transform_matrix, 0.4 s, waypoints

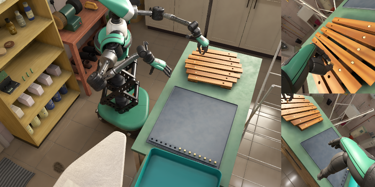R 346 -399 270, 0 0 -100, 100 0 0, 96, tips 15 -12 123, 21 106 124, 4 106 125, -12 107 122, -28 104 102. L 665 -8 90, 1 -2 -100, -82 57 -2, 0, tips 15 -37 124, 16 -60 126, 6 -44 71, -10 -40 63, -21 -39 57. Base. Camera 355 -1529 1449, -8 63 -77, 100 5 -6
right matrix: 0.001 1.000 -0.001 0.346 1.000 -0.001 0.001 -0.399 0.001 -0.001 -1.000 0.270; gripper: 0.096; thumb: 0.015 -0.012 0.123; index: 0.021 0.106 0.124; middle: 0.004 0.106 0.125; ring: -0.012 0.107 0.122; little: -0.028 0.104 0.102
left matrix: -0.567 -0.824 0.010 0.665 -0.824 0.566 -0.024 -0.008 0.014 -0.022 -1.000 0.090; gripper: 0.000; thumb: 0.015 -0.037 0.124; index: 0.016 -0.060 0.126; middle: 0.006 -0.044 0.071; ring: -0.010 -0.040 0.063; little: -0.021 -0.039 0.057
base: 0.000 0.000 0.000

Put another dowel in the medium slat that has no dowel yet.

right matrix: 0.001 1.000 -0.001 0.346 1.000 -0.001 0.000 -0.398 0.000 -0.001 -1.000 0.270; ring: -0.013 0.107 0.122
left matrix: -0.564 -0.824 0.053 0.671 -0.825 0.558 -0.091 0.044 0.045 -0.095 -0.994 0.092; thumb: 0.015 -0.040 0.124; index: 0.016 -0.057 0.125; middle: 0.006 -0.044 0.070; ring: -0.010 -0.041 0.063
